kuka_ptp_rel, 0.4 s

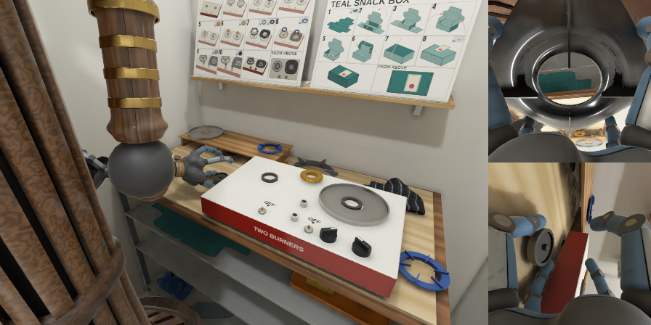R joints -11 -19 -15 85 -85 -68 153, 488 -269 876, 68 -68 -29, -36 -65 68, 104, tips 0 -65 179, 59 0 178, 0 59 179, -63 2 179. L joints -5 -49 -6 138 0 -81 -71, 219 166 947, 14 -10 -98, -17 98 -13, 195, tips 0 126 167, 127 0 167, 0 -127 167, -127 0 167. Torso joints 616. Base. Camera -374 -473 1362, 88 11 -47, 12 -99 -1

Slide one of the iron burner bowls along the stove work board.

R: PTP_REL {A1 0.18, A2 -2.41, A3 1.17, A4 7.30, A5 4.20, A6 3.48, A7 -7.81}
R: GRIP(109.7)
R: SET_thumb({thumb_x 0.0, thumb_y 3.5, thumb_z 0.3})
R: SET_index({index_x 0.8, index_y 0.0, index_z 1.0})
R: SET_ring({ring_x 0.1, ring_y -1.2, ring_z -1.0})
